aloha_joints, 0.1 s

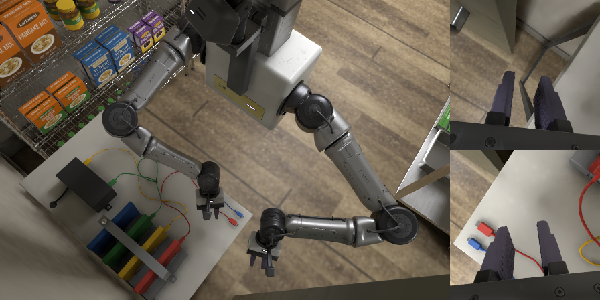R joints 83 0 -116 106 -139 58 -100, 396 147 121, 36 37 -85, 72 -69 0, 30. L joints 65 75 -86 132 41 -77 90, 427 371 189, 45 21 -87, 43 -91 0, 26. Torso joints 453. Base. Camera 629 298 1267, -37 -21 -91, -63 78 7
[1.140, 1.312, -1.509, 2.297, 0.718, -1.345, 1.564, 0.27, 1.444, 0.002, -2.021, 1.852, -2.422, 1.011, -1.744, 0.32, 0.453, 0.000, 0.000, 0.000]

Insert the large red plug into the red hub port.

[1.140, 1.313, -1.509, 2.297, 0.718, -1.345, 1.563, 0.27, 1.447, -0.012, -2.053, 1.870, -2.434, 0.928, -1.836, 0.32, 0.453, 0.000, 0.000, 0.000]
